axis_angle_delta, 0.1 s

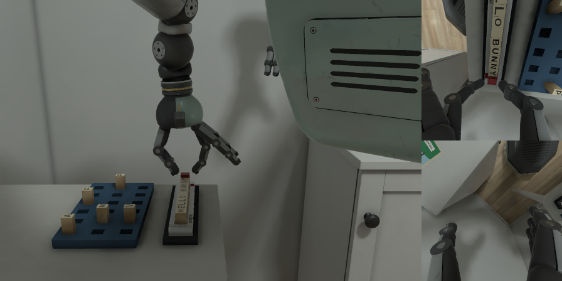R 412 -477 246, 0 0 -100, 0 100 0, 126, tips 0 -75 145, 23 74 147, 0 74 147, -23 74 147. L 457 -124 68, -6 -5 -100, 77 64 -8, 25, tips 0 22 145, 23 -103 128, 0 -21 147, -23 -103 129. Base. Camera -24 403 325, 59 -76 -27, -78 -62 1

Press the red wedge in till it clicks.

right position: 0.0 0.0 0.0
left position: -0.8 -0.7 0.7; rotation: 0.45 0.71 -0.54 0.1; gripper: 2.5; thumb: 0.0 0.1 0.0; index: 0.0 0.1 0.1; middle: 0.0 0.0 -0.1; ring: 0.0 0.0 0.0
base: 0.0 0.0 0.0
